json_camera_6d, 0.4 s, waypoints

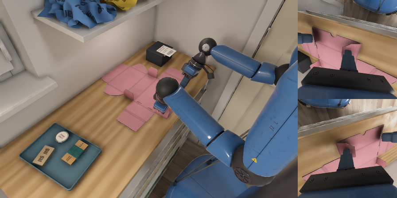R 159 -56 933, -42 75 51, -51 27 -82, 0. L 66 36 841, 2 32 95, -56 79 -25, 0. Base. Camera 674, 6 -68 -73
{"right": {"position": [0.159, -0.056, 0.933], "rotation": [0.751, 0.602, -0.273, -0.510, 0.266, -0.818], "gripper": 0.000}, "left": {"position": [0.066, 0.036, 0.841], "rotation": [0.828, 0.526, -0.196, -0.561, 0.790, -0.248], "gripper": 0.000}, "base": [0.000, 0.000, 0.000]}

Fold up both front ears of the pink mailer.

{"right": {"position": [0.154, -0.043, 0.937], "rotation": [0.749, 0.603, -0.275, -0.506, 0.252, -0.825], "gripper": 0.000}, "left": {"position": [0.070, 0.040, 0.854], "rotation": [0.830, 0.524, -0.193, -0.557, 0.797, -0.231], "gripper": 0.000}, "base": [0.000, 0.000, 0.000]}
